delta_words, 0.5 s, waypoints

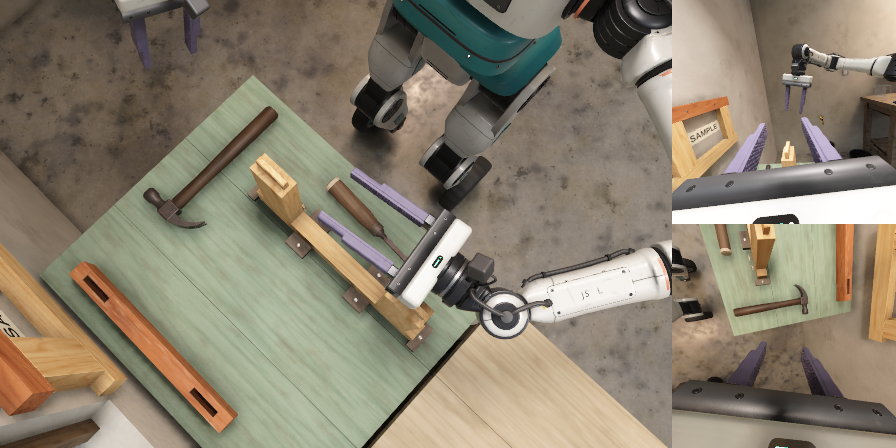R -259 803 448, -21 97 -12, -85 -24 -46, 64. L 12 746 196, -80 0 60, 60 -1 80, 64. Base. Camera 1144, 0 98 21, 100 0 0

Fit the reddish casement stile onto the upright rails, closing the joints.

R right 1 tipaway 0 L right 0 tipaway 0 B522500522
